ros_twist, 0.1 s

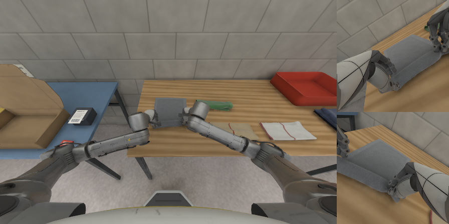R 577 -99 38, -10 14 -99, 99 4 -9, 0, tips 17 42 135, 27 57 137, 7 58 134, -11 49 129. L 560 85 52, 10 -14 -98, -99 3 -11, 30, tips 15 -27 134, 25 -74 135, 7 -74 135, -11 -74 132. Base. Head 0 49. Camera 133 0 643, 66 0 -75, 0 -100 0

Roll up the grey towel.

right_twist: {linear: {x: -0.018, y: 0.002, z: -0.009}, angular: {x: 0.00, y: -0.46, z: -0.08}}
right_gripper: {position: 0.000}
right_thumb: {thumb_x: 0.000, thumb_y: 0.000, thumb_z: 0.000}
right_index: {index_x: 0.000, index_y: 0.000, index_z: 0.000}
right_middle: {middle_x: 0.000, middle_y: 0.000, middle_z: 0.000}
right_ring: {ring_x: 0.000, ring_y: 0.000, ring_z: 0.000}
left_twist: {linear: {x: -0.010, y: -0.003, z: -0.003}, angular: {x: 0.01, y: -0.22, z: 0.01}}
left_gripper: {position: 0.030}
left_thumb: {thumb_x: 0.000, thumb_y: 0.000, thumb_z: 0.000}
left_index: {index_x: 0.000, index_y: 0.000, index_z: 0.000}
left_middle: {middle_x: 0.000, middle_y: 0.000, middle_z: 0.000}
left_ring: {ring_x: 0.000, ring_y: 0.000, ring_z: 0.000}
cmd_vel: {linear: {x: 0.000, y: 0.000}, angular: {z: 0.00}}
head: {pan: 0.00, tilt: 0.00}
